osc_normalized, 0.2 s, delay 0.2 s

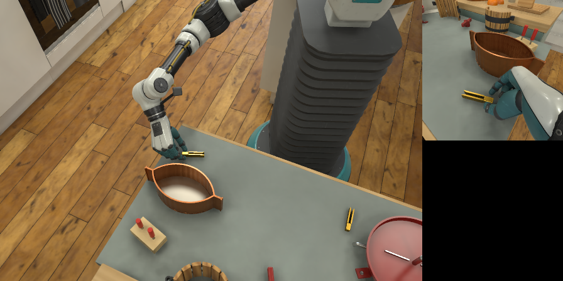R 423 -543 19, 5 53 -85, 100 -4 3, 7, tips 15 31 125, 16 64 126, 6 43 75, -10 40 67, -22 39 60. Base. Camera 1031 -434 940, -58 -2 -81, -4 100 0

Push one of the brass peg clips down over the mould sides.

[-0.003, 0.000, 0.002, 0.000, 0.000, 0.000, 0.99, 0.002, 0.007, 0.000, 0.003, -0.010, 0.000, 0.000, 0.000, 0.000, 0.000, 0.000, 0.000, 0.000, 0.000, 0.000, 0.000, 0.000, 0.000]
